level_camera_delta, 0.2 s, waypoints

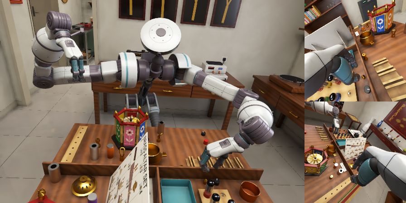R -326 321 854, 0 100 0, 59 0 -81, 24, tips 21 35 153, 30 80 155, 6 81 154. L 311 607 636, -2 99 10, 99 0 14, 26, tips 21 -35 153, 30 -81 154, 6 -82 154. Base. Camera 1475, 4 44 90, 100 -8 0

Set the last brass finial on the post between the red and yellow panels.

R500500500t501499500i500500500m500500500 L500505500500500500501t500500500i500499500m500500500 B500500500
